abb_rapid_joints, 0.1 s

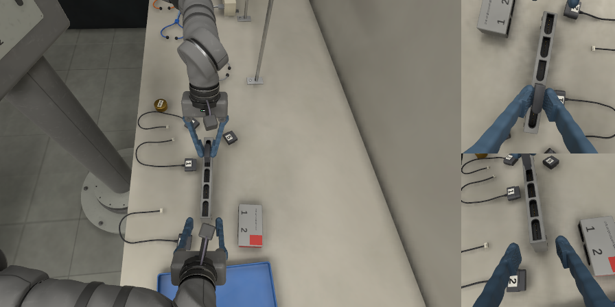R joints 64 36 -61 51 -108 112 -133, 610 -237 884, -19 66 -72, 96 28 0, 54. L joints 69 16 -70 88 -140 100 -37, 560 -57 923, 10 -32 -94, -96 -29 0, 13. Camera 679 -343 1499, -9 45 -89, 96 27 4
T_ROB_R: MoveAbsJ [64.0,36.1,-60.5,51.4,-107.5,112.3,-132.6], vmax, fine, tool0;
T_ROB_R: g_MoveTo 53.9;
T_ROB_L: MoveAbsJ [69.1,15.6,-70.2,88.4,-140.0,100.3,-37.3], vmax, fine, tool0;
T_ROB_L: g_MoveTo 13.0;

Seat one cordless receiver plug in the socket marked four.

T_ROB_R: MoveAbsJ [64.1,36.1,-60.5,51.5,-107.6,112.1,-132.4], vmax, fine, tool0;
T_ROB_L: MoveAbsJ [68.1,15.6,-70.5,88.3,-140.3,99.1,-37.2], vmax, fine, tool0;
T_ROB_L: g_MoveTo 0.3;
